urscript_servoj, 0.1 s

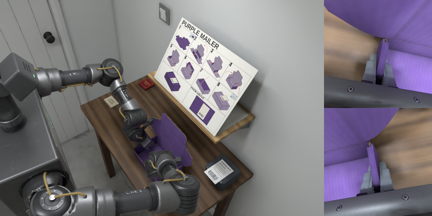R joints 74 16 -117 97 -47 -50 -24, 547 -105 25, 55 5 -83, 10 -99 1, 9. L joints 75 11 -116 95 -63 -45 -1, 528 104 24, 47 5 -88, 10 -99 0, 9. Torso joints 815. Base. Camera 181 -644 1212, 32 59 -74, 88 -48 0
servoj([1.2965, 0.2817, -2.0336, 1.6931, -0.8240, -0.8802, -0.4241]) # right
rq_move(234) # right
servoj([1.3122, 0.1853, -2.0175, 1.6586, -1.0916, -0.7885, -0.0097]) # left
rq_move(235) # left
set_torso([0.815])
set_base([0.000, 0.000, 0.0000])

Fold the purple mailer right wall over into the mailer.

servoj([1.2862, 0.2816, -2.0611, 1.6920, -0.7507, -0.9275, -0.4601]) # right
rq_move(255) # right
servoj([1.2903, 0.1578, -2.0412, 1.6752, -1.1247, -0.9122, 0.0694]) # left
rq_move(236) # left
set_base([0.000, 0.000, 0.0002])
